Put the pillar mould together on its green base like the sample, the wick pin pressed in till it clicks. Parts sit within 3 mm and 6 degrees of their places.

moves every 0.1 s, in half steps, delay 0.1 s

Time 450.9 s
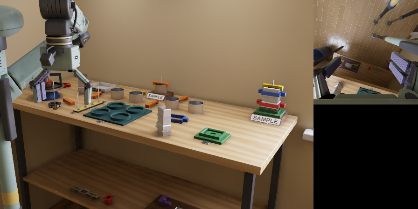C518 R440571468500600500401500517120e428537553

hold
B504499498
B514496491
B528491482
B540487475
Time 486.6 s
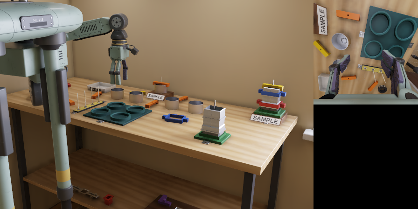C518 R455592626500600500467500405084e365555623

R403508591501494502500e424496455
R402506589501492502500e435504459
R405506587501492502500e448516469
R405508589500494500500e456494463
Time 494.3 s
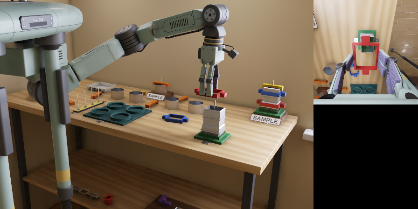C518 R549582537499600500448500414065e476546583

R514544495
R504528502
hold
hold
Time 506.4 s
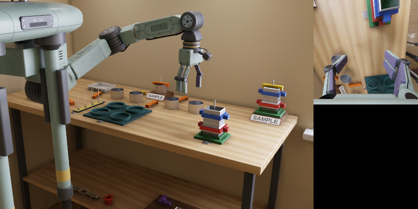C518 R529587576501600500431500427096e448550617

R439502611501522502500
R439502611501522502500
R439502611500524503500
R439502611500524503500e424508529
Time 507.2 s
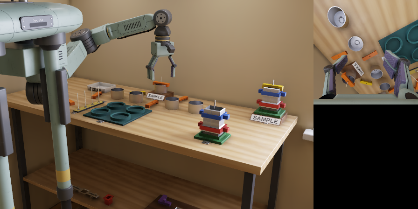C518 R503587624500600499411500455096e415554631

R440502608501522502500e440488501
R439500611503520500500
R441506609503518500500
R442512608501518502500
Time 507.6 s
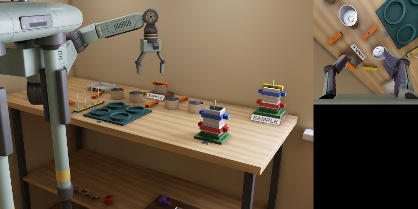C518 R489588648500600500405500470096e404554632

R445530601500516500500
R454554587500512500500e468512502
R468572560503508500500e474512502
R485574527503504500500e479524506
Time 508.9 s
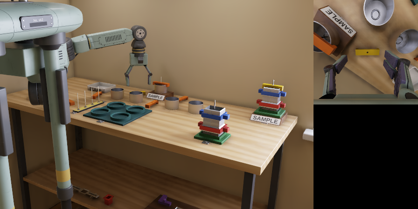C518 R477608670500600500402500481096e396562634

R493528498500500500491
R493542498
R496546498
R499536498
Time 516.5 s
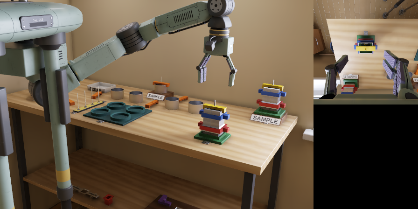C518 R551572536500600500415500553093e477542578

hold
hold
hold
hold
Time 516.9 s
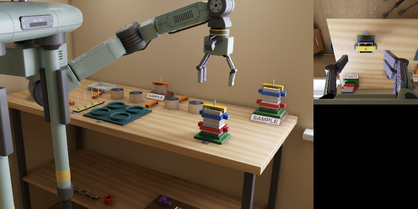C518 R551572536500600501415500553093e477542578

hold
hold
hold
hold
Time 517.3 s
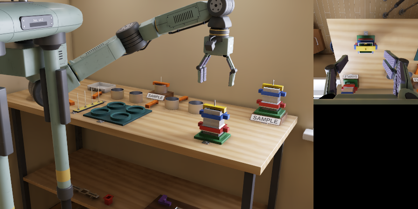C518 R551572536500600501415500553093e477542578

done
